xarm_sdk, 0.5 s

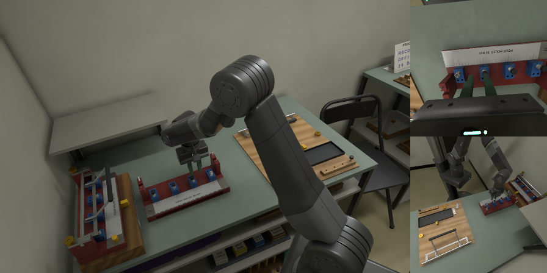R 576 -138 120, 0 0 -100, 59 81 0, 22. Base. Camera 107 386 851, 47 -62 -63, -84 -54 -10
arm.set_servo_cartesian([575.7, -138.2, 120.2, 180.0, 0.1, 143.6])
arm.set_gripper_position(172)
base.move(0.0, 0.0, 0.0)

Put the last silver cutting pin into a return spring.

arm.set_servo_cartesian([468.5, -228.3, 133.9, 179.9, 0.1, 143.6])
arm.set_gripper_position(219)
base.move(0.0, 0.2, 0.0)
